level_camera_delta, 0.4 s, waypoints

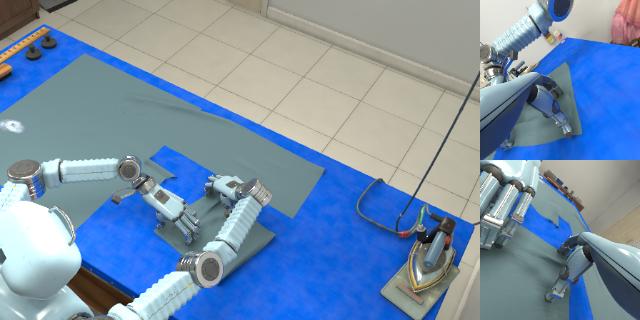R 17 1458 1171, 3 100 -4, -58 5 81, 108, tips 16 27 127, 25 151 128, 6 154 127, -11 151 122, -28 152 106. L -123 1461 1055, 0 100 -1, -87 1 49, 92, tips 16 -35 127, 24 -143 128, 7 -143 127, -11 -143 122, -27 -145 107. Camera 1478, 4 73 68, 100 -5 0

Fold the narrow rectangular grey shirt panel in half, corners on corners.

R498501503499500500496t500503499i500501500m500500500r500498500l501500500 L501502499500500499513t500505499i501493499m500490499r500493500l499493499
